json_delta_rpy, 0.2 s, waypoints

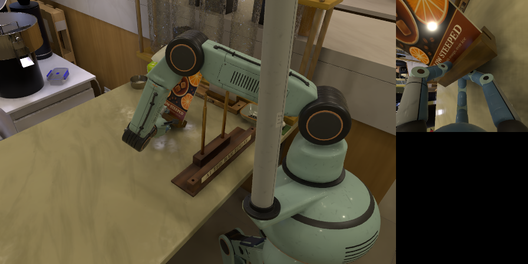R 482 237 37, 68 -64 -35, -18 31 -93, 18, tips 0 -29 146, -1 8 144, -11 7 142. Base. Camera -435 560 749, 69 -36 -63, -43 -90 3

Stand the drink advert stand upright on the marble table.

{"arm": {"position": {"x": 2.3, "y": -6.2, "z": -7.8}, "rotation": {"roll": -0.3, "pitch": -0.3, "yaw": -0.1}, "grip": 0.01, "thumb": {"thumb_x": 0.0, "thumb_y": 26.5, "thumb_z": -12.2}, "index": {"index_x": -19.8, "index_y": -20.1, "index_z": -20.8}, "middle": {"middle_x": 19.6, "middle_y": -12.5, "middle_z": -14.2}}, "base": {"forward": 0.4, "left": 0.1, "turn_left": 0.0}}
